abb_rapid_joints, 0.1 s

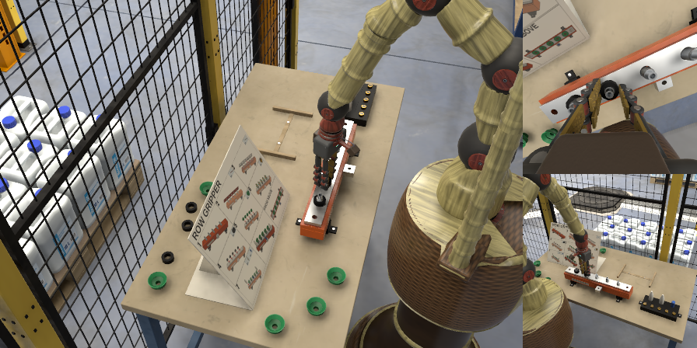R joints -9 3 43 113 -1 20 13, 419 57 936, 1 -1 -100, -5 -100 1, 33. Torso joints 303. Base. Camera -142 1054 2136, 44 -54 -72, -79 -61 -2
MoveAbsJ [-8.6,2.5,43.0,113.4,-1.2,20.3,12.7], vmax, fine, tool0;
g_MoveTo 33.0;
Set_torso [303.2];
Set_base [0.0,0.0,0.0];

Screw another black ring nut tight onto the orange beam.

MoveAbsJ [-8.4,2.7,43.1,113.3,-0.2,20.1,39.9], vmax, fine, tool0;
g_MoveTo 22.8;
Set_base [0.0,0.1,0.0];
